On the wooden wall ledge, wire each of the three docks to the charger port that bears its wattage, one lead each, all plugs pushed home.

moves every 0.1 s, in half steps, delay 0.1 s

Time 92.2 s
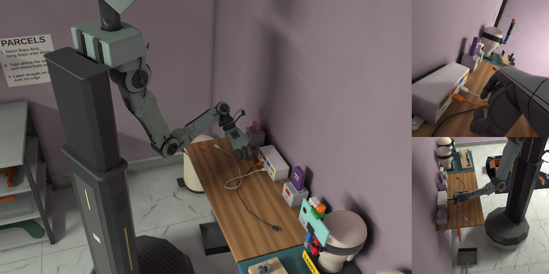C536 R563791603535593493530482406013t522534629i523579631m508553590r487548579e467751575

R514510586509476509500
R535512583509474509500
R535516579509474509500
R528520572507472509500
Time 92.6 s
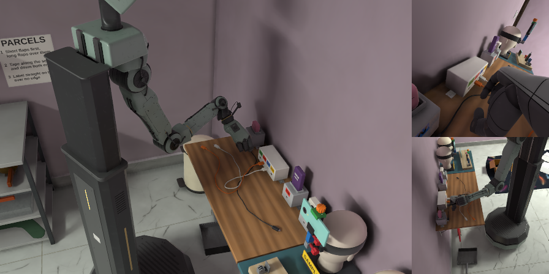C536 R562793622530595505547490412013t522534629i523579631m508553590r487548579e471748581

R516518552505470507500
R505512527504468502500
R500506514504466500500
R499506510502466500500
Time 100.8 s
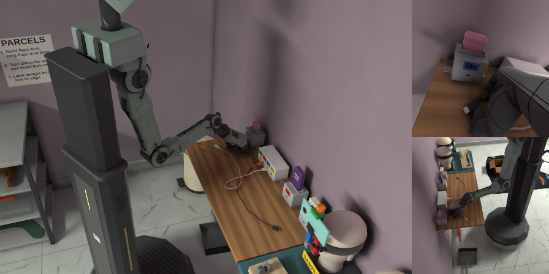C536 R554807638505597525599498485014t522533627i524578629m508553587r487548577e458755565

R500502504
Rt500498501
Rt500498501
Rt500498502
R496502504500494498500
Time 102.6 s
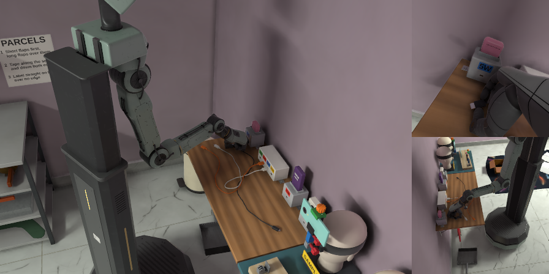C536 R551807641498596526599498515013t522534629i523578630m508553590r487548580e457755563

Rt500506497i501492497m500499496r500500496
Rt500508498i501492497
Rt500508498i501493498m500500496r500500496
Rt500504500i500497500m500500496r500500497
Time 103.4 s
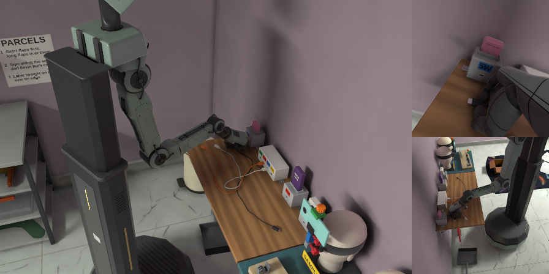C536 R552807641498596526599498515005t523538627i524573630m508552581r487549573e457755563

R497502508i500499500m500500502r500500501
R497502508t500500501m500500503r500500502
Rm500500503r500500503
Rt501499501m500500503r500500503
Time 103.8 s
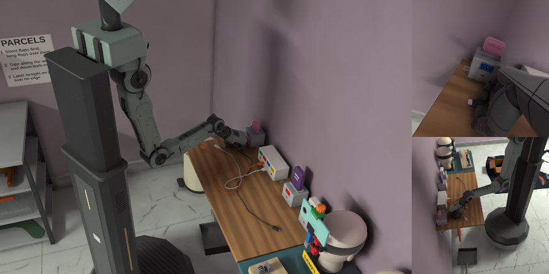C536 R551807642498597526599498515005t522538627i524572630m508552582r487549573e457755563

Rm500500503r500499503
Rm500500503
Rt500501500i500498499
Rt501505499i501495498m500500499r500501499
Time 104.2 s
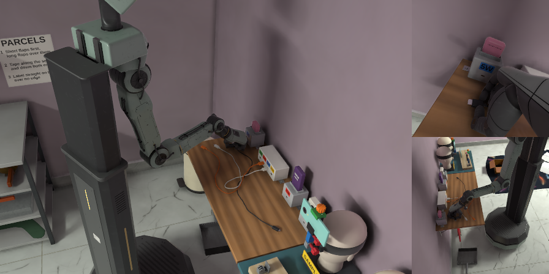C536 R551807642498597526599498515006t522538627i524572630m508552585r487549576e457755563

Rt501508498i501492497m500500496r500500497
Rr500500497
Rt501509497i502492496m500500496r500500497
Ri501491496m500500496r500501497
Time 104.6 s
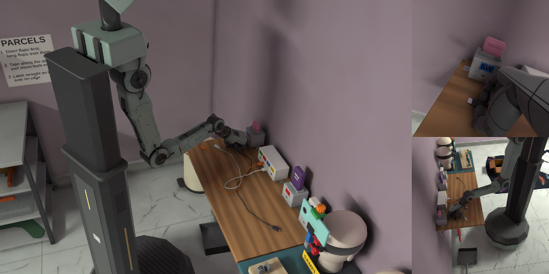C536 R551807642498597526599498515004t523539628i524571630m508552583r487549574e457755563

Rr500501497
Rt500508497i502491496m500500496r500501497
R500502500
R494496497500502500500m500501498r500501498
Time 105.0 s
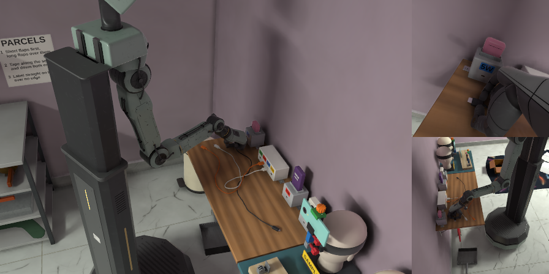C536 R551807643498596526599498515003t523540628i524571630m508553579r487550570e457755563

R487484490500508500500
R478470483500516498500t499505498i500494497m500501499r500501498
R470460478498526498500t499503499i500496498m500501499
R469458472498534498500t500504499r500501499
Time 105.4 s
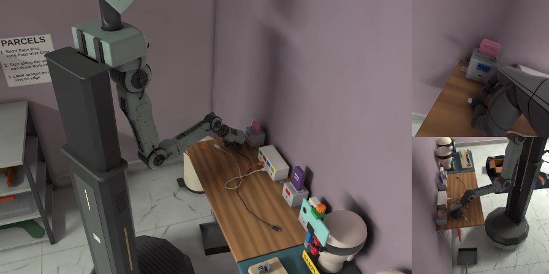C536 R549804641500596526600497508004t523539628i525571630m508554576r487551568e454755561

R469462470500536498500t500505498i501494497
R470466466498534498500t500506498i501493497
R470468460498534498500t500507497i501493496
R473472459498536498500t501508497i502492496
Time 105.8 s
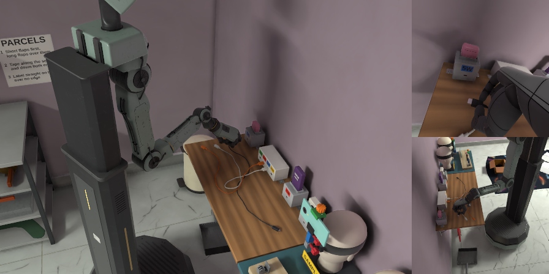C536 R542795633509596525598495482004t523539628i524571630m508554576r487552567e449756558

R473478455498536498500t501509496i502491495
R476482451498534500500t501510496i502490495
R478486449496534500500
R482492448496536500500
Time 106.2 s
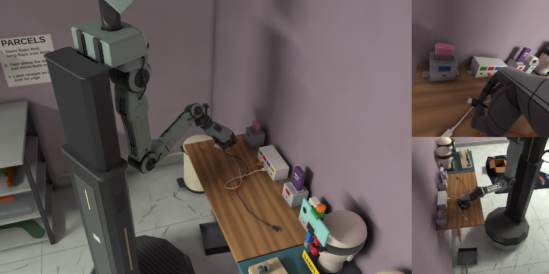C536 R536789623517596521590493456004t523540628i525571630m508554576r487552567e446756554

R486494446496536500500
R498500447496534498500
R512508449496534498500
R529514461496536500500t500508497i501491496
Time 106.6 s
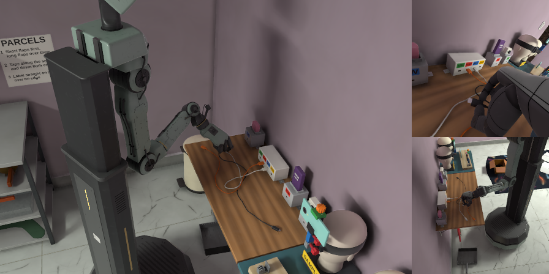C536 R534788611524596514575491434004t523540628i524571630m508554576r487552567e445756553

R543518477496536500500t500509496i502490495
R550524490496536500500
R553524498496536500500
R552524506496534500500
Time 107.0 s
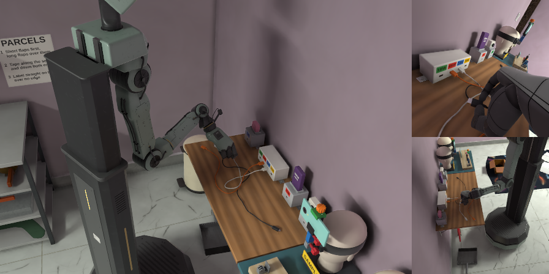C536 R542792604527596504554489417004t523540629i525571631m508554576r487552567e452756561

R552524506496534500500
R550522506498534500500
R547520508498530500500
R534514506498522500500
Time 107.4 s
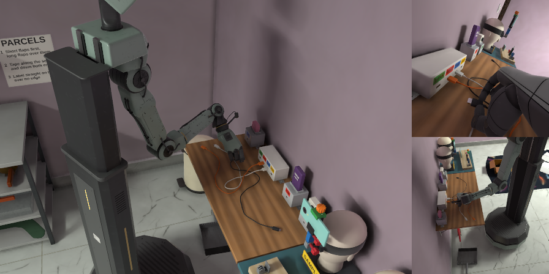C536 R554798605527596495530487405004t523540629i525571631m508554576r487552567e466752574

R514506502
hold
Rt500508497i501491495
R500498500500500500500t500505498i500494497
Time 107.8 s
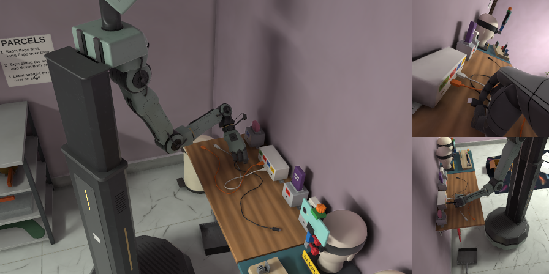C536 R558800606527596491520485403004t523540629i525570631m508554576r487552567e472749579

Rt500504498i500495497
hold
hold
R521504507500500498500
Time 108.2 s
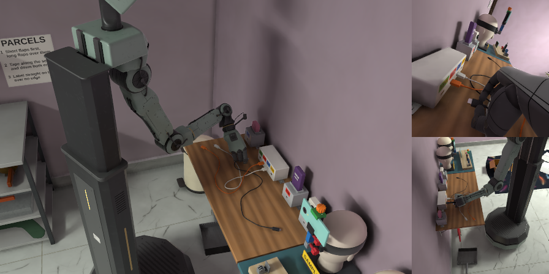C536 R559799606527596491520485403004t523539629i524570631m508554576r487552567e472749579

R545508515500500496500
R552508518502502496500i501495497
R546506516502502496500t500506498i501494497
R535502510500500496500t500507497i501493496
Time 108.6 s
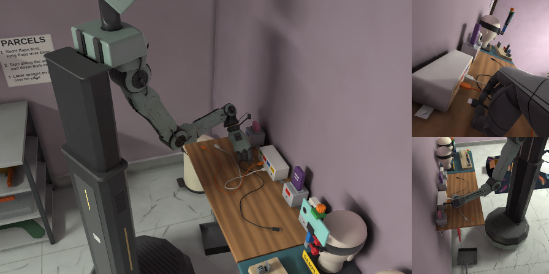C536 R566801608528595491519486403004t523539628i524570630m508554576r487552567e478745583

R521498507t501508497i502492496
R509498505t500507497i501493496
R504500502t500504499i501495498
hold
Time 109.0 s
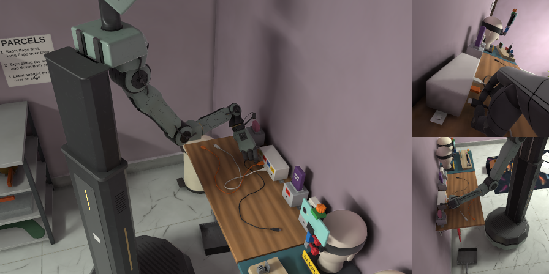C536 R572801610530595491519485403004t523539628i524570630m508554576r487552567e482742586

hold
Ri501495497
hold
R504498500500502500500
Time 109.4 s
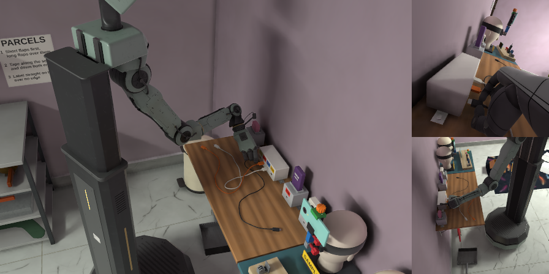C536 R572801610530595492519485403004t523539629i524570631m508554576r487552567e482743586

R506498501
R506500501
R504500500
R504498502
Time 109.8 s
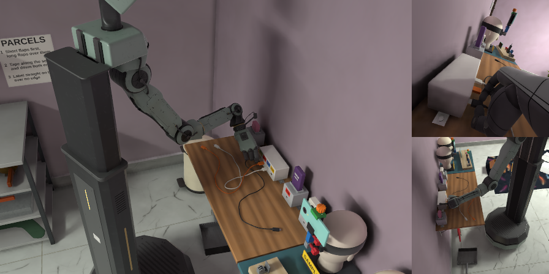C536 R573801610530595491518485403004t523539629i524570631m508554576r487552567e483742587

R504500504
R506502503t500505498
R508500501t501506498i501494497
Rt501507497i501493496
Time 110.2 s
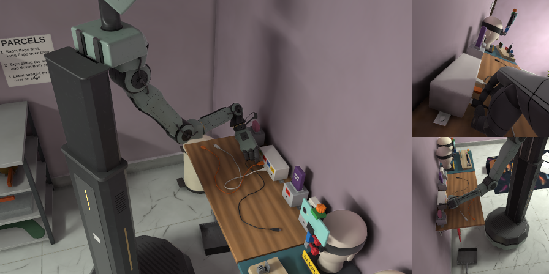C536 R573801611530595491518485403004t522539629i524570630m508554576r487552567e484741588

Rt502508497i502492496
Rt502509497i502491495
Rt502510496i502490494
hold
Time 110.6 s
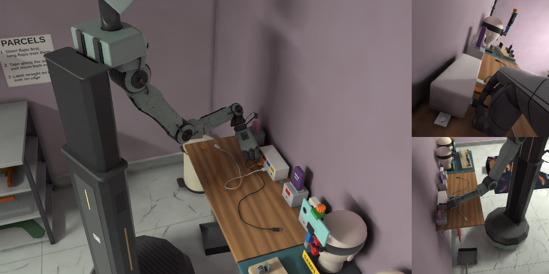C536 R574801611530595491518485403004t522539629i525571631m508554576r487552567e484741588

R504500500502502500500t502513494i502487492m500500501r500500501
R502500500508502501500t503519491i504482489
R504500500510500503500
R506500499506500503500m500500499
